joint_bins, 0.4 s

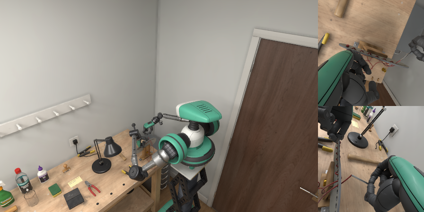R joints 45 33 -51 90 76 -56 -23, 504 -28 191, -1 20 -98, 49 85 17, 0, tips 18 38 106, 19 51 108, 6 45 63, -10 42 56, -22 42 51. L joints 29 38 -32 110 70 -90 101, 402 63 223, -31 -83 -47, -45 -30 84, 7, tips 18 -31 107, 18 -63 108, 6 -43 74, -10 -40 66, -21 -39 59. Torso joints 455. Base. Camera -566 968 1406, 58 -62 -52, -72 -70 3

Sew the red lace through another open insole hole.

116 141 129 164 66 148 217 1 128 128 128 128 128 128 128 128 128 128 128 128 128 128 128 156 124 120 105 133 115 71 19 128 128 128 128 128 128 128 128 128 128 128 128 128 128 128 129 128 128 128
